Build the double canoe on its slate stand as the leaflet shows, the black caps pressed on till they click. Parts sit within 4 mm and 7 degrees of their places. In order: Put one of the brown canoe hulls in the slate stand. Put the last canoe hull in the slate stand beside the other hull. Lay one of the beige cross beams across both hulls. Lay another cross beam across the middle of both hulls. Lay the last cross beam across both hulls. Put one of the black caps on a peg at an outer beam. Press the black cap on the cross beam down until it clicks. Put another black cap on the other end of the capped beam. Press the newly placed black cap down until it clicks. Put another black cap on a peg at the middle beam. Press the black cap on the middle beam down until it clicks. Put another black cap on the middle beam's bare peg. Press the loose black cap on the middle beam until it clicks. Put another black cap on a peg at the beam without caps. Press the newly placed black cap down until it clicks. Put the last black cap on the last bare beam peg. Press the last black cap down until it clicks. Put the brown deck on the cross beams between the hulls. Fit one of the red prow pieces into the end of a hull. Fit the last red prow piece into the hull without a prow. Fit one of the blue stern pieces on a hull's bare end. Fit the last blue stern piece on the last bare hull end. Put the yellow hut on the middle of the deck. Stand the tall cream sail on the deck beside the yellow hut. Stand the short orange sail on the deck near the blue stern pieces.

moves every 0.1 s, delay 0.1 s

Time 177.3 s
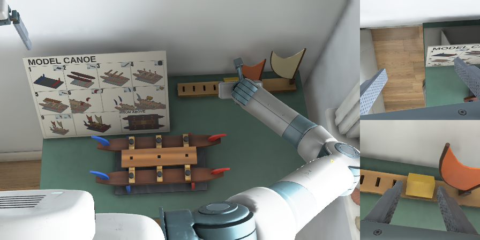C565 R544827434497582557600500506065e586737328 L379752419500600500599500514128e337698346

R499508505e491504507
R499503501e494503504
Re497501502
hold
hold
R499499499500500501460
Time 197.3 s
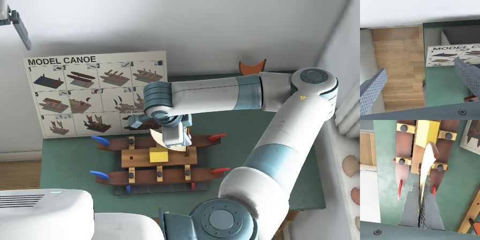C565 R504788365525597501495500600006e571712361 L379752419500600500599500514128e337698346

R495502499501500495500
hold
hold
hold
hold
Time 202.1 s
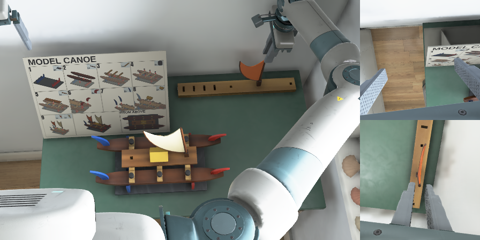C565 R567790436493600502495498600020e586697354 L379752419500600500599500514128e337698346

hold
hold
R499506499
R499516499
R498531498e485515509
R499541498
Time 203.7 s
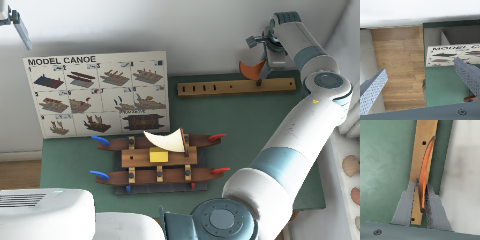C565 R567814436493600502495497600007e577710357 L379752419500600500599500514128e337698346

hold
hold
hold
hold
R499493500
R499489500
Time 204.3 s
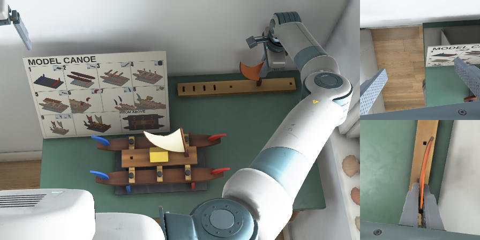C565 R567814436493600502495498600006e577710357 L379752419500600500599500514128e337698346

R499485500501500500500
R499483500
R494482498
R487482493
R472482486e508488498
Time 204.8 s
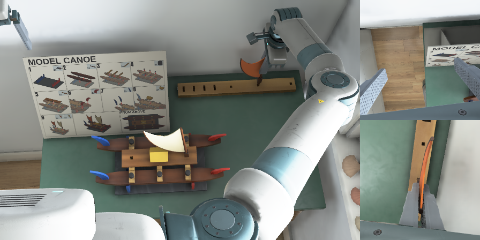C565 R566808436493600503495497600006e581706356 L379752419500600500599500514128e337698346

R457483479e508487498
R445484474
R440485471499500501500
R438485471
R438486471
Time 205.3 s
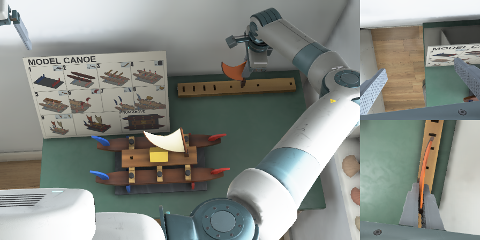C565 R546802427493600503495497600006e585701354 L379752419500600500599500514128e337698346

R438486471e491497509
R438486470499500501500e487496513
R438486469e486497513
R440486467
R442485464
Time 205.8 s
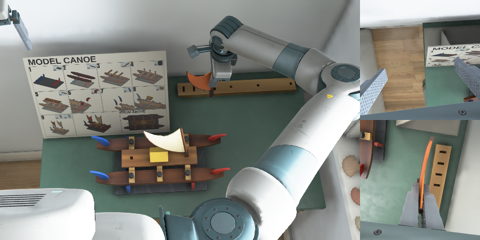C565 R519796415492600502495498600006e581699358 L379752419500600500599500514128e337698346

R444485461499500501500
R446486458
R449486455
R451486453
R453487451
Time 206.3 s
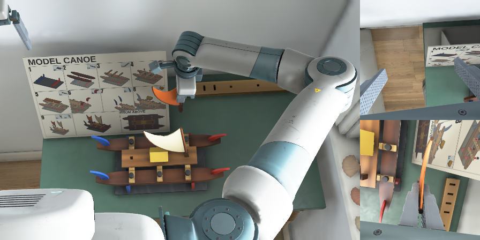C565 R495790398492600502496498600006e575701362 L379752419500600500599500514128e337698346

R455489453e474505515
R458491456499500501500
R459495456
R458499455
R459502456499500500500
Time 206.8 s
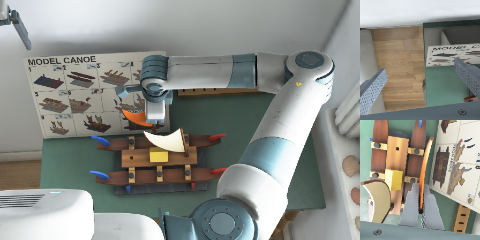C565 R476787378491600501496498600006e563705368 L379752419500600500599500514128e337698346

R463503460
R471505468
R480505478499500501500
R490503488
hold
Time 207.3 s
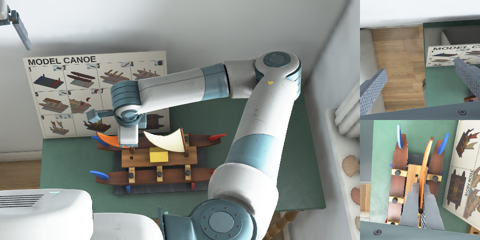C565 R462789364491600500496499600006e552711371 L379752419500600500599500514128e337698346

R500500498
hold
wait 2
R500499499
hold
R501500499
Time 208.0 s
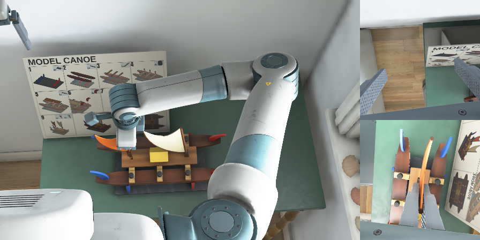C565 R462789364490600500496500600006e552711371 L379752419500600500599500514128e337698346

hold
hold
R500504499501500499500
R500508499501501498500
R500512498
R500511499
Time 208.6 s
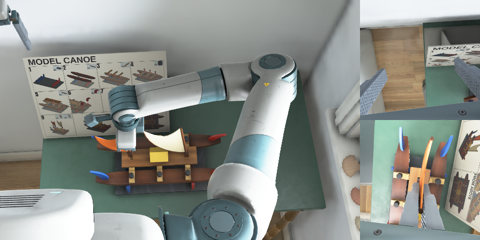C565 R462792363492600500497499600006e551713371 L379752419500600500599500514128e337698346

R500507499
R501503499
hold
hold
hold
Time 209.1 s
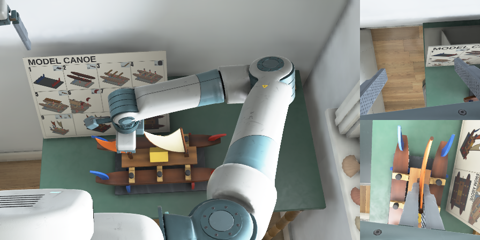C565 R462794364492600501497499600006e551714370 L379752419500600500599500514128e337698346

hold
R500503499
R500507499
R500510499
R501510499
R504506499500500503500
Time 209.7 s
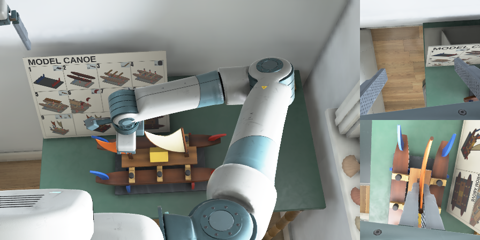C565 R462796363492600500497499600006e550716370 L379752419500600500599500514128e337698346

R506502499500500507500
R508500500500500508500e527497490
R508499499500500507500
R505500500500500504500
R502500499500500501500
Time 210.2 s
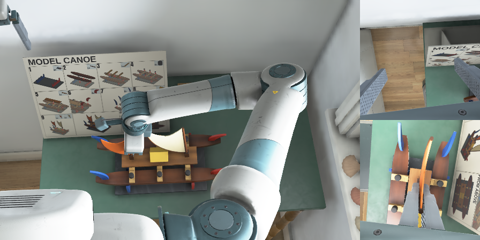C565 R464797364482598500497499600006e560716366 L379752419500600500599500514128e337698346

R496500499500500494500
R492501499501500489500
R493501499501500489500
hold
R499500499
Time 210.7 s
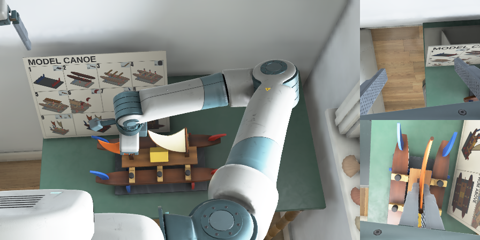C565 R462797363492600500496499600006e550715370 L379753419500600500599500514128e337698346

hold
hold
R501500499500500500514
hold
hold
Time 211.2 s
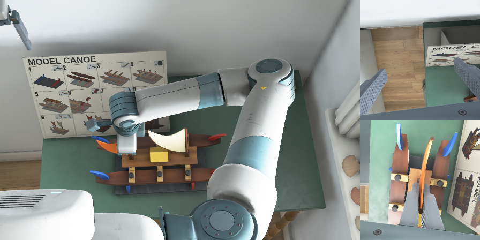C565 R462798363492600501497499600020e550716370 L379752419500600500599500514128e337698346

hold
R500499499
hold
R500498499
R500491499
R500481499
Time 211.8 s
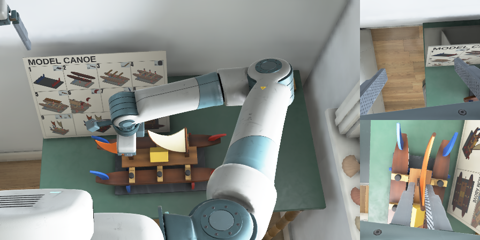C565 R462797363493600501497499600020e550715370 L379752419500600500599500514128e337698346

R500465500
R501452499
R503442498
R506437496
R514438491e513462506
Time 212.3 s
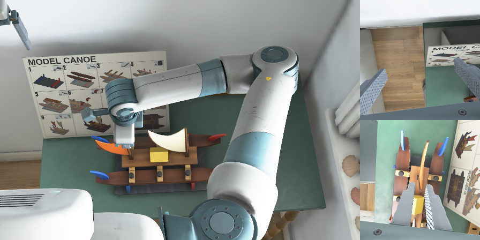C565 R463777363492600501497499600020e552704373 L379752419500600500599500514128e337698346

R523443486e521461502
R529451483
R528459484
R523471487
R516482491
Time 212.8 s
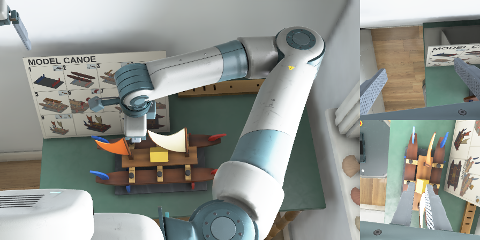C565 R473756358492600501497499600020e561690373 L379752419500600500599500514128e337698346

R508491494
hold
R501499498
hold
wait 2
R496492498500500500540
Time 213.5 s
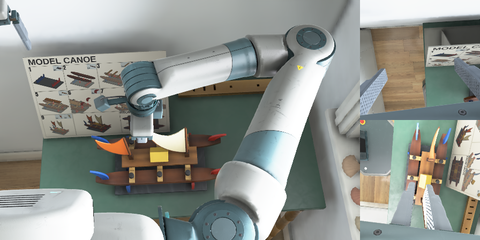C565 R475754356492600501497499600020e563689372 L379752419500600500599500514128e337698346

R491484498500500500540
R485473498500500500540
R482466498500500500540
R483468498500500500540
R487476498500500500527
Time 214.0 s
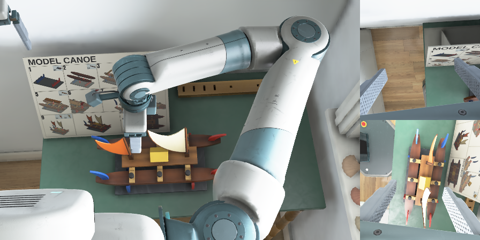C565 R470745356492600501497499600113e556682376 L379752419500600500599500514128e337698346

R493486498
hold
hold
hold
hold
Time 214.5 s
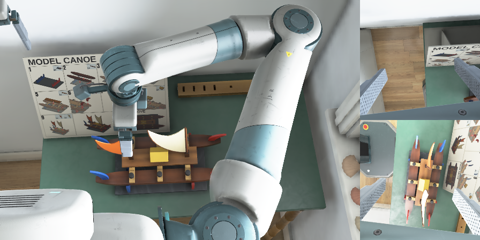C565 R468740356492600500497499600128e554679377 L379752419500600500599500514128e337698346

hold
hold
hold
hold
hold
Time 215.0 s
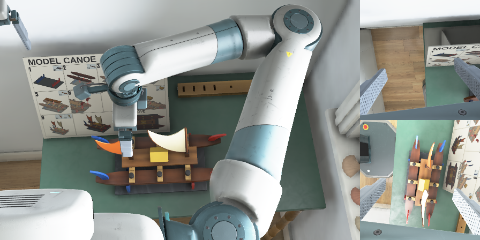C565 R468740356492600500497499600128e554680377 L379752419500600500599500514128e337698346

hold
hold
hold
hold
hold
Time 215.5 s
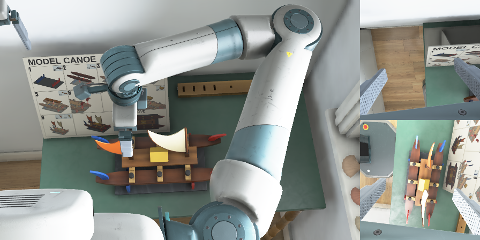C565 R468740356492600500497499600128e554680377 L379752419500600500599500514128e337698346

done
